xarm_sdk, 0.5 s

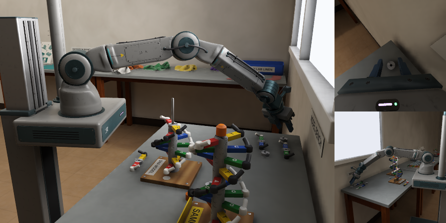R 839 218 841, 47 44 -77, 69 -72 0, 43. Base. Camera 489 -999 1253, -11 95 -28, 99 11 -1
arm.set_servo_cartesian([839.1, 218.1, 841.3, 179.8, -39.9, 43.9])
arm.set_gripper_position(334)
base.move(0.0, 0.0, 0.0)

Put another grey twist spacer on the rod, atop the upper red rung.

arm.set_servo_cartesian([839.1, 217.8, 806.4, 179.7, -39.9, 43.9])
